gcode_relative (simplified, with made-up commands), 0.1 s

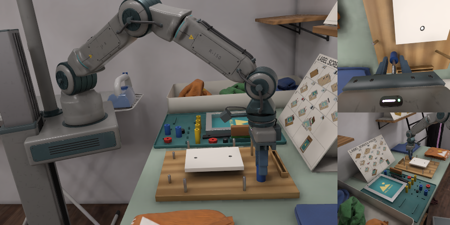R 510 -451 862, 0 0 -100, 35 94 0, 33. Base. Camera 148 -1045 1256, 20 93 -32, 96 -25 -10

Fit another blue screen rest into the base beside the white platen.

G91 G1 X-0.2 Y0.9 Z22.4
